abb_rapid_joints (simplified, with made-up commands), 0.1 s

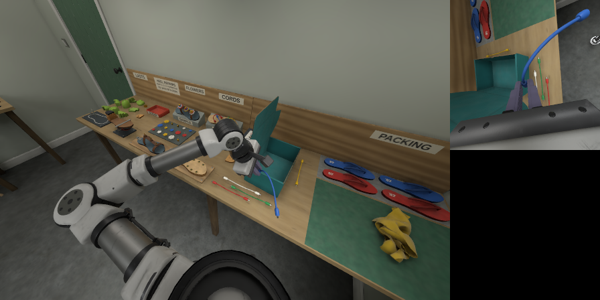R joints -69 87 72 136 81 73 -133, 611 -90 243, 22 -48 -85, -86 31 -39, 12. Torso joints 665. Base. Camera 253 5 663, 74 5 -67, 6 -100 0
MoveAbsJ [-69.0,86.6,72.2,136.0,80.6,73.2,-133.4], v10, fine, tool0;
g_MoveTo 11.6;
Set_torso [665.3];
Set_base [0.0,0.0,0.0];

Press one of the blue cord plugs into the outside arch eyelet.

MoveAbsJ [-79.5,83.7,72.4,135.5,75.5,75.8,-131.0], v500, fine, tool0;
g_MoveTo 0.2;
